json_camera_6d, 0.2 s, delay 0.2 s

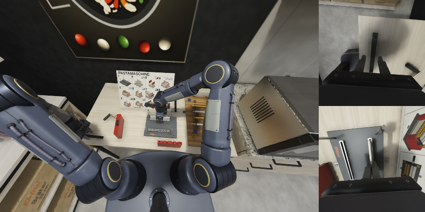R 4 86 780, -1 57 82, 8 -82 57, 3. L -471 196 715, 0 58 82, 10 -81 57, 36. Base. Head -3 55. Camera 1595, 0 -57 -82
{"right": {"position": [0.004, 0.086, 0.780], "rotation": [-0.997, -0.073, 0.035, 0.080, -0.818, 0.569], "gripper": 0.003}, "left": {"position": [-0.471, 0.196, 0.715], "rotation": [-0.995, -0.080, 0.058, 0.099, -0.814, 0.573], "gripper": 0.036}, "base": [0.000, 0.000, 0.000], "head": [-0.060, 0.959]}

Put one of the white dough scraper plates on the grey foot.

{"right": {"position": [0.004, 0.088, 0.783], "rotation": [-0.997, -0.068, 0.043, 0.080, -0.818, 0.570], "gripper": 0.014}, "left": {"position": [-0.471, 0.196, 0.716], "rotation": [-0.995, -0.081, 0.057, 0.099, -0.814, 0.573], "gripper": 0.036}, "base": [0.000, 0.000, 0.000], "head": [-0.058, 0.958]}
